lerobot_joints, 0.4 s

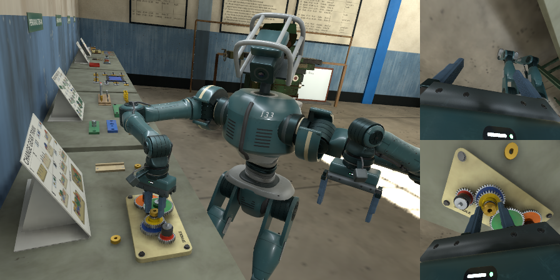R joints 86 29 -88 94 -94 90 56, 475 -102 84, 0 0 -100, 15 -99 0, 35. L joints 148 95 -122 132 -75 113 -139, 272 373 208, -1 0 -100, 0 -100 0, 110. Torso joints 397. Base. Camera 1051 427 607, -80 -50 -34, -56 82 10
{"right_j1.pos": 85.6, "right_j2.pos": 29.5, "right_j3.pos": -87.8, "right_j4.pos": 94.3, "right_j5.pos": -93.9, "right_j6.pos": 90.4, "right_j7.pos": 56.3, "right_grip.pos": 32, "left_j1.pos": 148.1, "left_j2.pos": 94.9, "left_j3.pos": -121.9, "left_j4.pos": 131.7, "left_j5.pos": -74.6, "left_j6.pos": 112.6, "left_j7.pos": -138.7, "left_grip.pos": 100, "t1.pos": 397.2, "forward.pos": 0.0, "left.pos": 0.0, "turn_left.pos": 0.0}

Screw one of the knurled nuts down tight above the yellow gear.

{"right_j1.pos": 85.9, "right_j2.pos": 29.5, "right_j3.pos": -88.2, "right_j4.pos": 94.4, "right_j5.pos": -93.7, "right_j6.pos": 90.1, "right_j7.pos": 17.2, "right_grip.pos": 14, "left_j1.pos": 148.1, "left_j2.pos": 94.9, "left_j3.pos": -121.9, "left_j4.pos": 131.7, "left_j5.pos": -74.6, "left_j6.pos": 112.6, "left_j7.pos": -138.7, "left_grip.pos": 100, "t1.pos": 397.2, "forward.pos": -0.1, "left.pos": -0.1, "turn_left.pos": 0.0}
